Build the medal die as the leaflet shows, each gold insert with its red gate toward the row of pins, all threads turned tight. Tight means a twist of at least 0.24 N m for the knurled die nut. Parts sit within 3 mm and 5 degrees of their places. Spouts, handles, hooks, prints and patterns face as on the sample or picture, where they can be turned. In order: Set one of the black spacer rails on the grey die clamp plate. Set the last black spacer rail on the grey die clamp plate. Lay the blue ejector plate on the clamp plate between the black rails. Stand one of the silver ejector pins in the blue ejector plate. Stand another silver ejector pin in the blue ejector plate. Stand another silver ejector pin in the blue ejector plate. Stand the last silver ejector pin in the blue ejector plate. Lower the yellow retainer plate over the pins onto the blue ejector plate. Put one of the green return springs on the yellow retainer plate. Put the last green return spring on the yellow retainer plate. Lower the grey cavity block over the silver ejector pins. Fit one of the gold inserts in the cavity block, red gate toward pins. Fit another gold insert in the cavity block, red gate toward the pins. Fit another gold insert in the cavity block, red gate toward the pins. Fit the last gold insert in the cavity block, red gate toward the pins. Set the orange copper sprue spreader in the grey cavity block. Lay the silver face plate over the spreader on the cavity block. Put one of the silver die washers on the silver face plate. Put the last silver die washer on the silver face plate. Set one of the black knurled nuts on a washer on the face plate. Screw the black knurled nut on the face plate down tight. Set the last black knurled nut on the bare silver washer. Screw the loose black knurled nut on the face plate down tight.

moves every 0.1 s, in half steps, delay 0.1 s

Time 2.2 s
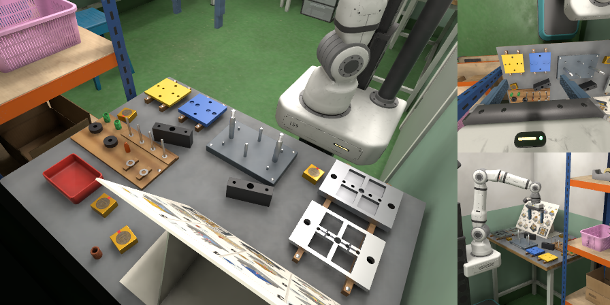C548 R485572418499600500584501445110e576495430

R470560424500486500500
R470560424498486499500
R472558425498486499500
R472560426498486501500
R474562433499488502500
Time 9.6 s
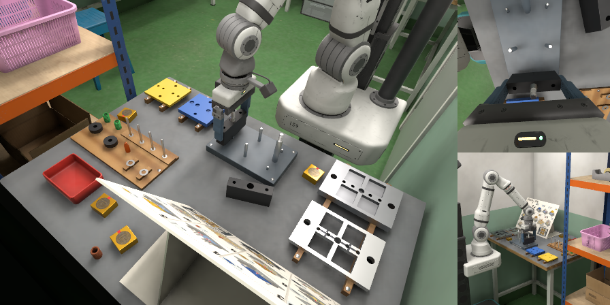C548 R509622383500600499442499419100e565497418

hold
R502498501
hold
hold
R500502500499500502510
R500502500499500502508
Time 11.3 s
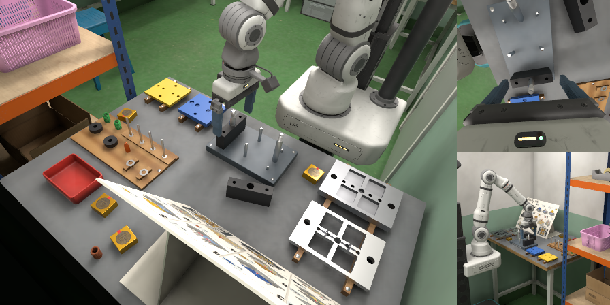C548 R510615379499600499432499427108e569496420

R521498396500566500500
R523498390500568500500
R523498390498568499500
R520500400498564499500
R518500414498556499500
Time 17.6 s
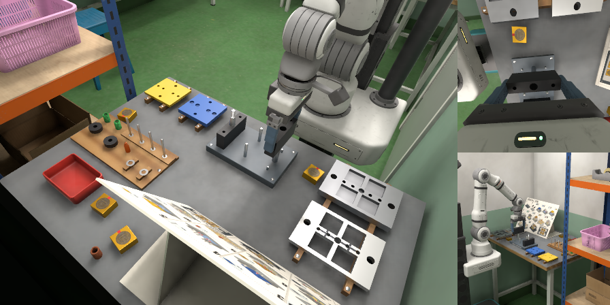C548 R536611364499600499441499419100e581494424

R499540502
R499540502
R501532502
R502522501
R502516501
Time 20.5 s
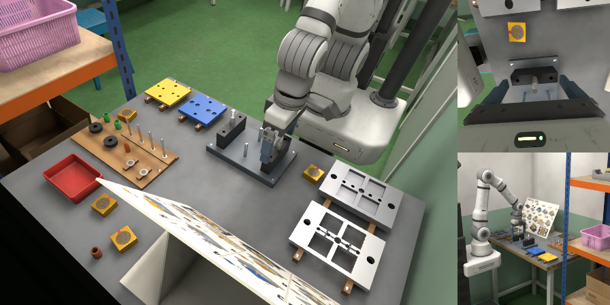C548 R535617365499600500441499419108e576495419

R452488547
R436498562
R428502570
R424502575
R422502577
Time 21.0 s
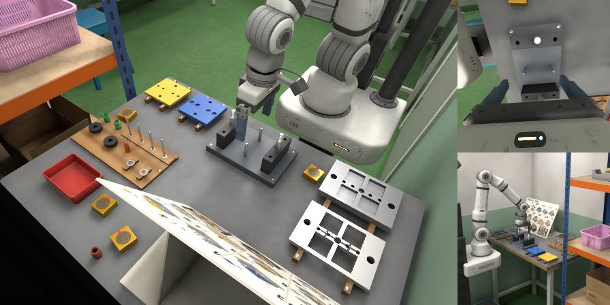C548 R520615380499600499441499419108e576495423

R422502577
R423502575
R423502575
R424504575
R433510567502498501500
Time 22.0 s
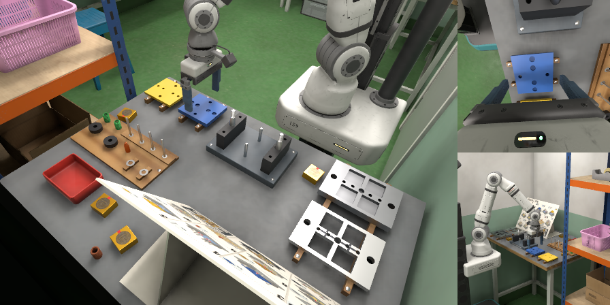C548 R489622411499600500442500418108e556499425

hold
hold
R502518501
R502536501
R501542498
R501534498
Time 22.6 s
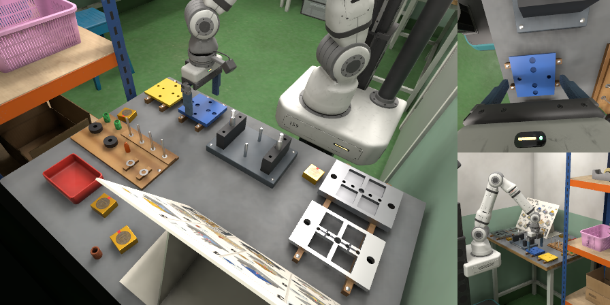C548 R489626411499600500442500419108e553500424

R502520501
hold
hold
R500498500500500500460
R498500499500500500460
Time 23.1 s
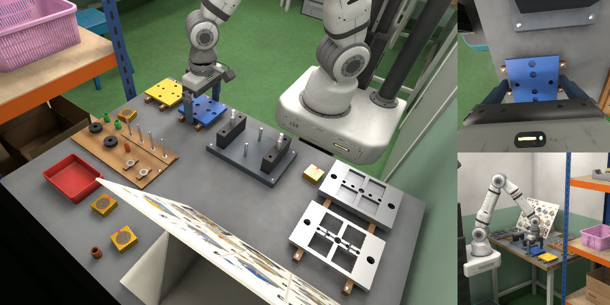C548 R489631411499600500442500419108e549501423

R498500499500500500460
R500500500500500500460
R502500501500500500460
R500500500500500500490
R502500501500500500490
R502500501500500500490
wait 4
R500480500
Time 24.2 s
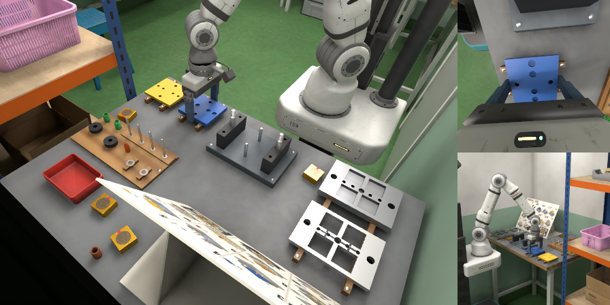C548 R489631411499600500442500419096e549501423

R500456500
R501424498
R506402493
R518400478
R535412462
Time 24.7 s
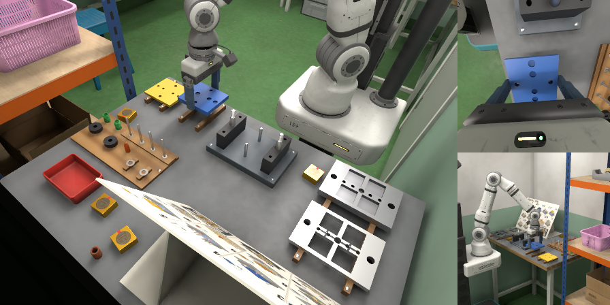C548 R489618410499600500442500419096e559498425

R550438445
R561462433
R567478427
R569482425
R569486425
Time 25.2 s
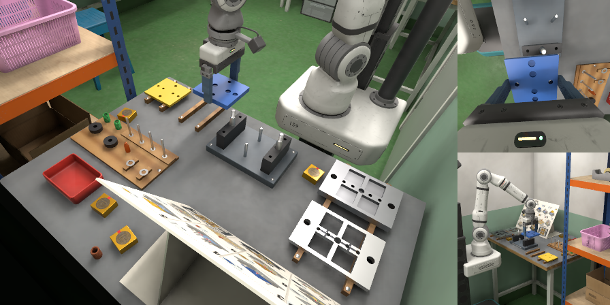C548 R503604395499600501442500419096e576495427

R569490427
R558504437
R544518450
R532534465
R521544476
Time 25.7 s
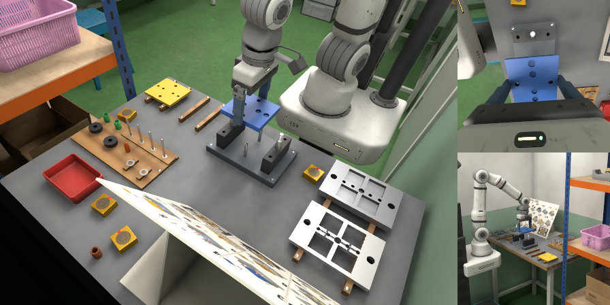C548 R519604377499600500442500419096e580494427

R511544488
R503536497
R500518500
hold
R502494501
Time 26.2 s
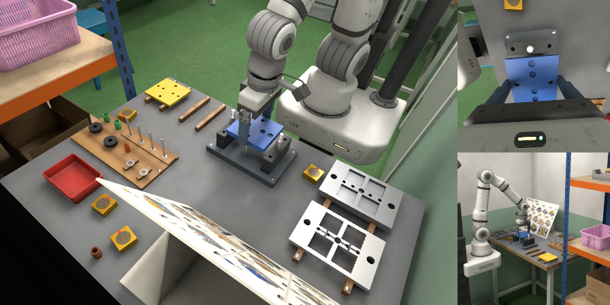C548 R522616374499600500442500419096e574495421

hold
hold
hold
R500502500
R500512500
R500518500
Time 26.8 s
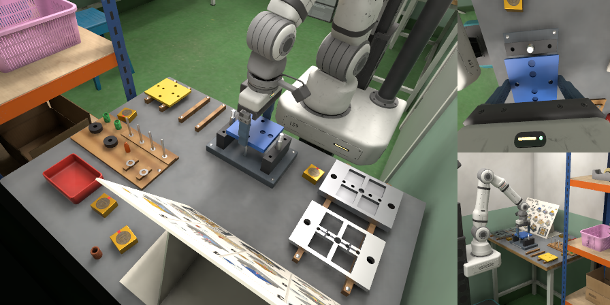C548 R522616374499600500442500419096e574495421

R500518500
R502526501
R502534501
R499532502
R499522502
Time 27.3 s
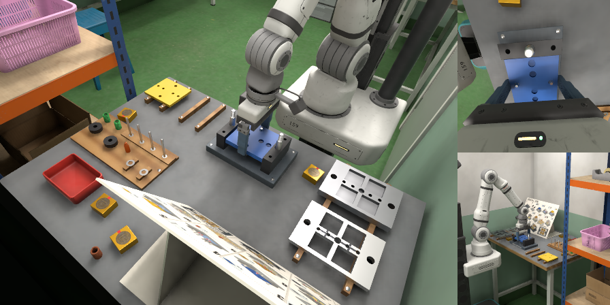C548 R522625374499600500442500419096e569497416

R500514500
R500512500
hold
R502498501
R502496501
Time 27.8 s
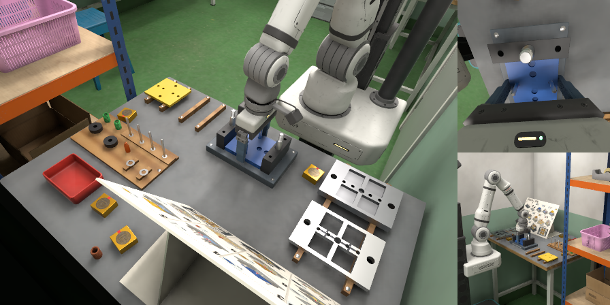C548 R522630374499600500442500419096e565498413

hold
R500500500500500500510
hold
hold
hold
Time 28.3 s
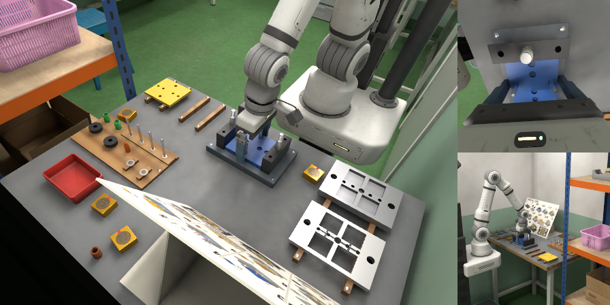C548 R522630374499600500442500419106e565498413

hold
hold
R500478500
R498456499500500500460
R491444496500500500460
R478442490500500500460
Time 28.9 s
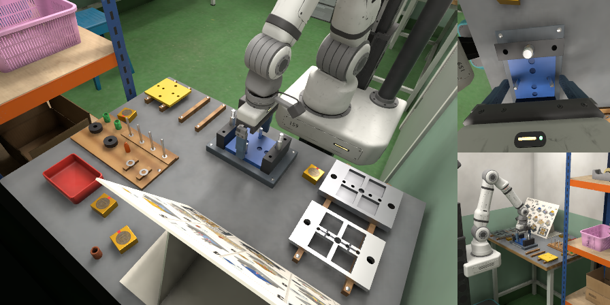C548 R522624374499600500442499419106e568497415

R458448479500500500460
R438458467500500500460
R417470460500500500460
R403478458500500500460
R397480469500500500460
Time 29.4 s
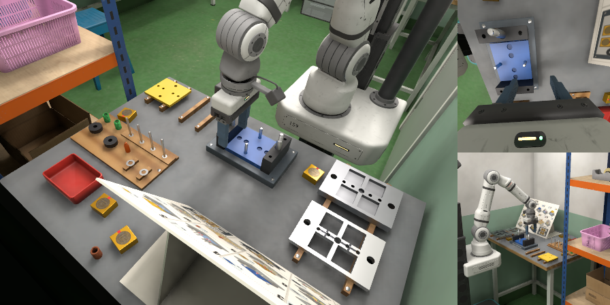C548 R506612366499600500442499419063e566498415

R391480482500500500463
R390480500
R394482511
R403488516
R419498516
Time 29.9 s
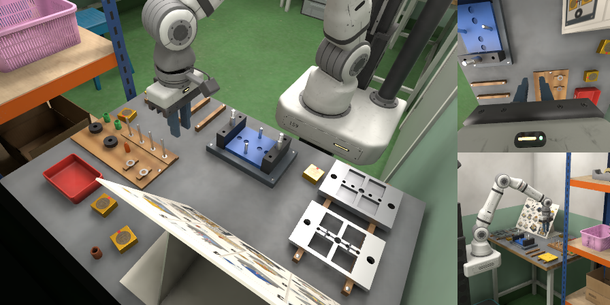C548 R477607364500600500442500419022e549504408

R447516511
R474528506
R491522502
R499508502
hold
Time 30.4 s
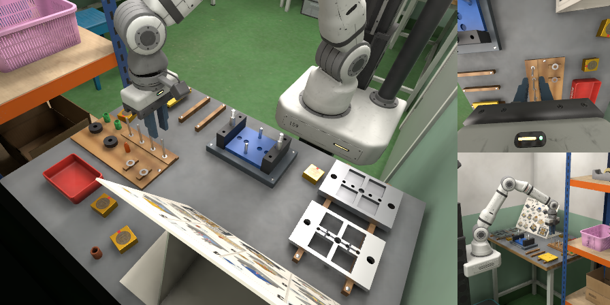C548 R467612366500600500442500418022e540509406

hold
R502518501
R506536502
R504542501
R500538500
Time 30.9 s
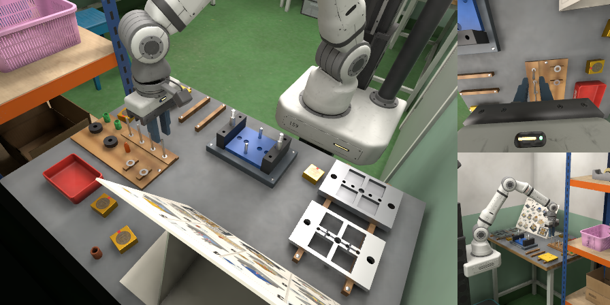C548 R467617367499600500442500419022e539510405

R500536500
R502532501
R500518500
hold
hold
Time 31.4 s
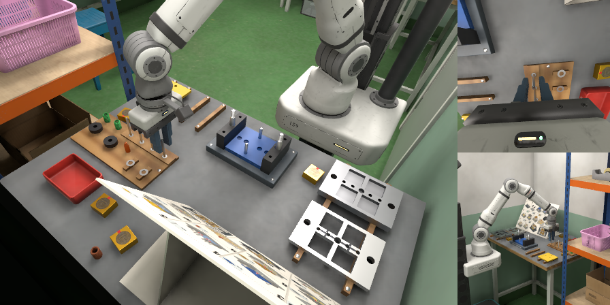C548 R467624367499600500442500419022e536512403

R502498501500502500478
hold
hold
hold
hold
hold
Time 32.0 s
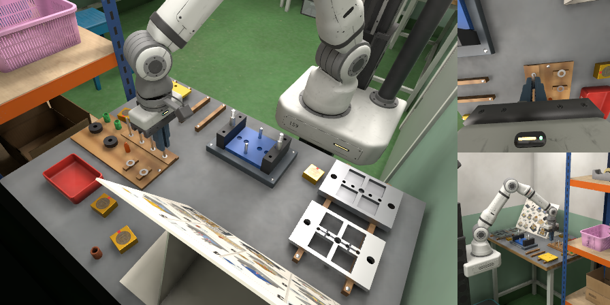C548 R468624367499600500441500419005e536512403

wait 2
R500484500
R502468501
R505460503
R512460503
R523464506
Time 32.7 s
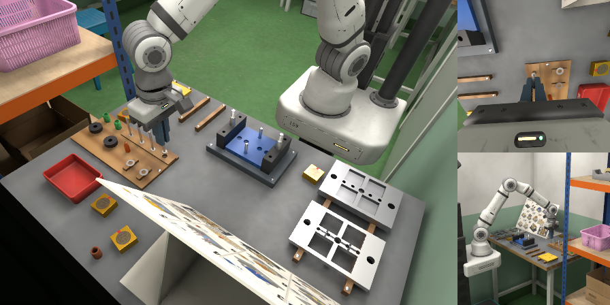C548 R468619367499600500441500419005e538510405

R535466509
R558468517
R577468522
R590466526
R594466529
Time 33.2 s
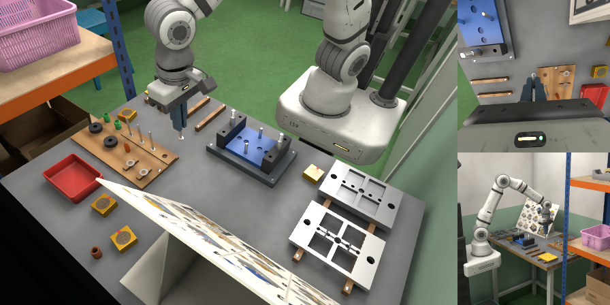C548 R481609370499600500441499419005e551503411

R596466529
R594470527
R588488525
R577512522
R554540516
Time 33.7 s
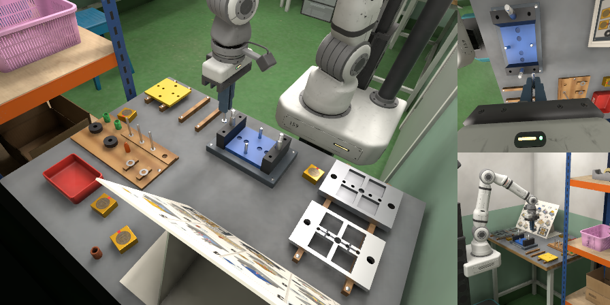C548 R506602378499600500441499419005e573495423

R530560510
R514556504
R504542501
R500524500
R500510500
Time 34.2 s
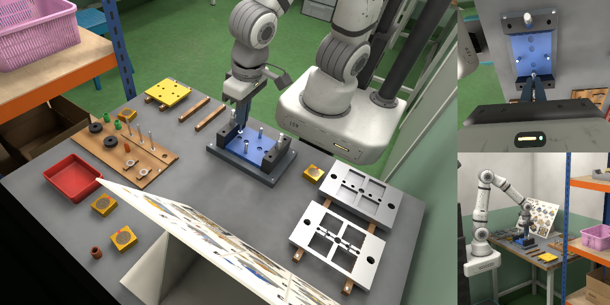C548 R514614380499600500441500419005e572495422

R500502500
hold
hold
R500502500
R500506500
R500508500
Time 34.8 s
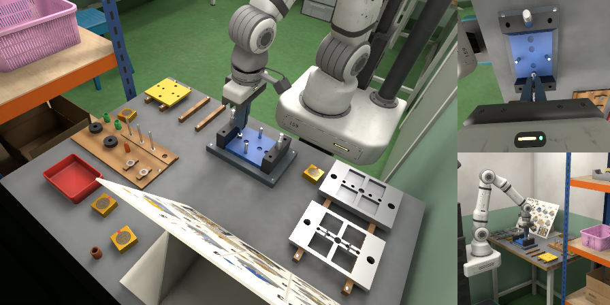C548 R514616380499600500441500419005e571496421

R500508500
R500508500
R500510500
R500510500
R500500500
